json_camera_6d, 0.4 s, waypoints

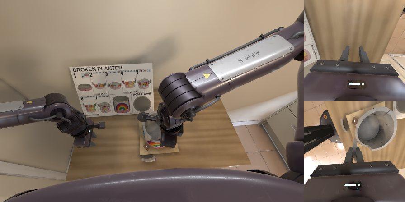R 55 145 502, 0 56 83, 12 -82 56, 10. L -284 191 622, 0 57 82, 7 82 -57, 30. Base. Camera 702, 0 -57 -82
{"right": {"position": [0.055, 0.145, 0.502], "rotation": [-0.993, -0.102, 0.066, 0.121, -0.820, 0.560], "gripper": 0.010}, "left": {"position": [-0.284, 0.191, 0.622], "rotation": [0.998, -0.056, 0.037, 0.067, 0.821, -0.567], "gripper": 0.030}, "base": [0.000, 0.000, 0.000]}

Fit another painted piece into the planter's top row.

{"right": {"position": [0.021, 0.181, 0.554], "rotation": [-0.994, -0.093, 0.064, 0.113, -0.818, 0.565], "gripper": 0.001}, "left": {"position": [-0.284, 0.191, 0.622], "rotation": [0.998, -0.057, 0.036, 0.067, 0.821, -0.567], "gripper": 0.030}, "base": [0.000, 0.000, 0.000]}
